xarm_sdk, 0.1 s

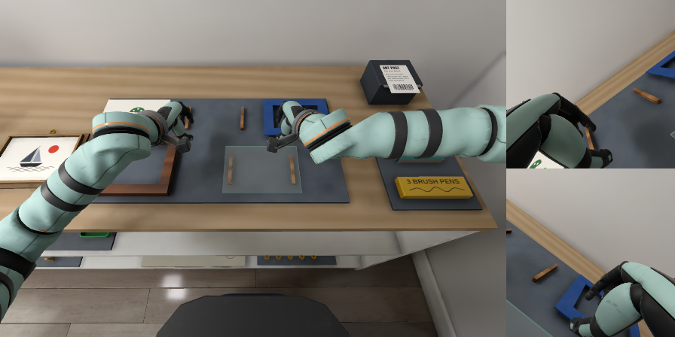R 555 -62 835, 25 25 -94, 96 1 26, 17, tips 13 19 105, 13 60 106, 5 36 62. L 553 150 835, 25 -23 -94, -97 -1 -26, 17, tips 13 -18 104, 13 -60 105, 5 -36 61. Base. Head 0 46. Camera 193 0 1256, 51 0 -86, 0 -100 0
right.set_servo_cartesian([554.9, -61.7, 834.7, 164.4, -13.5, 94.6])
right.set_gripper_position(179)
right.move_thumb(12.9, 18.7, 104.7)
right.move_index(12.9, 60.0, 105.5)
right.move_middle(5.4, 36.4, 62.2)
left.set_servo_cartesian([552.5, 150.0, 835.2, -164.5, -13.0, -93.1])
left.set_gripper_position(184)
left.move_thumb(13.2, -18.2, 104.2)
left.move_index(12.8, -60.1, 105.1)
left.move_middle(4.8, -36.4, 61.5)
base.move(0.0, 0.0, 0.0)
head.move(0.0, 45.7)

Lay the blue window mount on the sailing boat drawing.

right.set_servo_cartesian([570.6, -112.4, 834.7, 166.6, -11.1, 93.6])
right.set_gripper_position(180)
right.move_thumb(12.7, 18.5, 104.7)
right.move_index(12.7, 59.8, 105.5)
right.move_middle(5.3, 36.6, 62.9)
left.set_servo_cartesian([569.2, 100.5, 836.2, -166.7, -11.1, -92.1])
left.set_gripper_position(181)
left.move_thumb(13.1, -17.9, 104.1)
left.move_index(12.7, -59.9, 105.1)
left.move_middle(4.9, -36.4, 60.5)
base.move(0.0, -0.1, 0.0)
